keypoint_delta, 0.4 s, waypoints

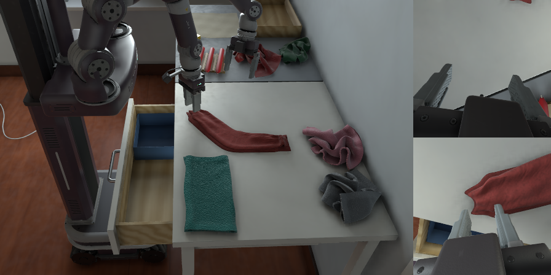R -32 834 1084, 4 100 -6, 57 -7 -82, 41. L 139 778 1223, -14 95 -28, -86 3 51, 94. Base. Camera 1015, 1 67 74, 100 -2 0

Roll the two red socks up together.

R500506500499500500499501500 L499500501504501500495502503
